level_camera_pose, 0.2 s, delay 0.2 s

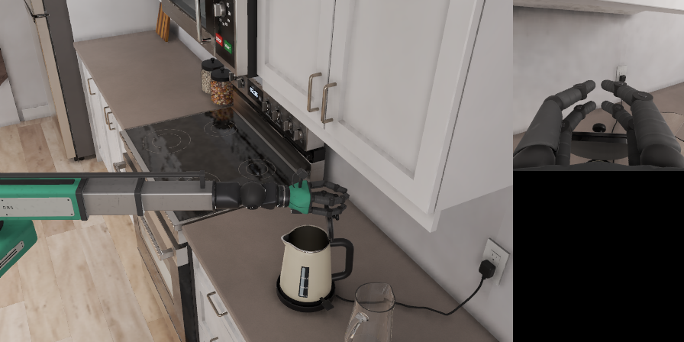R 236 878 1172, 99 10 7, 8 0 -100, 7, tips 19 -12 147, 18 12 147, -18 12 147, -18 -12 147. Camera 1230, 0 56 83, 100 0 0
R559720543599510507508500400007t500500500i500500500m500500500r500500500

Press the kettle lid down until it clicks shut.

R555723543599516507508500400007t500499501
